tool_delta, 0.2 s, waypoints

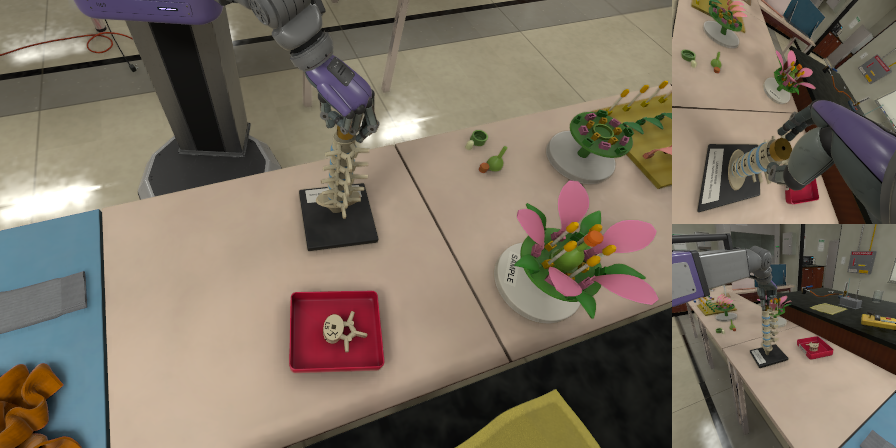R 46 485 489, -1 100 -1, 91 1 -40, 44, tips 15 18 122, 24 77 123, 6 77 123, -8 31 78, -18 32 70. Base. Camera 1551, 5 86 51, 100 -6 0

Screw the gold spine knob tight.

R500501500499501437501t500500500i500501500m500500500l500500501 B500500500
